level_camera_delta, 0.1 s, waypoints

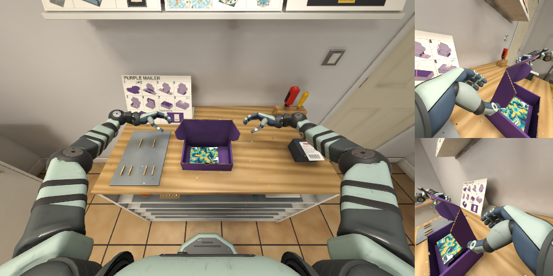R 200 480 472, -83 45 -34, -41 -7 91, 53, tips 13 7 105, 18 72 105, 3 72 105, -10 73 102. L -201 478 478, 81 46 -37, -45 7 -89, 52, tips 13 -7 104, 18 -72 105, 4 -72 105, -11 -73 102. Base. Head 0 50. Camera 1521, 0 77 64, 100 0 0

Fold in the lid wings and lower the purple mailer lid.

R485500503506508497501t499499500i500500500m500500500r500500500 L515498502501500501501t500501500i500500500m500500500r500500500 B500500500 E501500
